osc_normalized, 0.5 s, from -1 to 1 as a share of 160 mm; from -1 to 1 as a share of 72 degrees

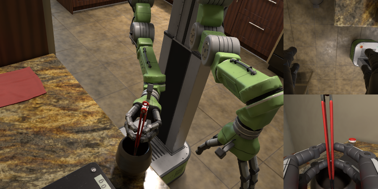R 510 389 160, 76 64 0, 64 -76 0, 9, tips 19 -13 142, 18 12 143, -18 12 142, -18 -11 143. L 400 612 184, 0 0 -100, 0 -100 0, 126, tips 18 74 147, 18 -74 147, -18 -74 147, -18 74 147. Camera 879 760 773, -52 -54 -66, -79 61 12

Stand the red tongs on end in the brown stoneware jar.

[0.003, -0.004, -0.002, 0.000, 0.000, 0.000, 0.42, 0.000, -0.121, 0.019, 0.000, 0.126, 0.020, 0.000, 0.122, 0.019, 0.000, -0.132, 0.018, 0.000, 0.000, 0.000, 0.000, 0.000, 0.000, -1.00, 0.000, 0.000, 0.000, 0.000, 0.000, 0.000, 0.000, 0.000, 0.000, 0.000, 0.000, 0.000]
